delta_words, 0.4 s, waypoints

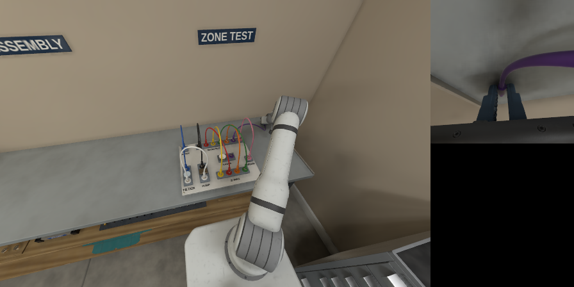R 365 659 844, 0 76 65, -100 0 1, 13. Base. Head -13 46. Camera 675, 0 72 70, 100 0 0

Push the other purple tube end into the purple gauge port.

R right 1 down 1 tipaway 0 close 13 B500500500
